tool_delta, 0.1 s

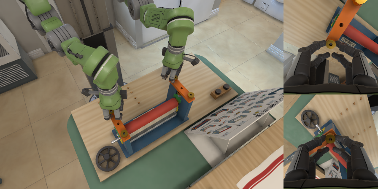R -113 571 302, 0 100 0, 5 0 100, 20, tips 19 -18 147, 18 18 146, -18 12 145, -18 -12 145. L 110 569 467, 0 100 0, -51 0 -86, 20, tips 18 18 146, 18 -18 147, -18 -9 144, -18 10 144. Base. Camera 800, -2 83 55, 100 3 0

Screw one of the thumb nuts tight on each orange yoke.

R502491498500500559485t500506498i500492497m500499499r500502499 L503492500500500553485t500496499i500505499m500498501r500503501 B500500500
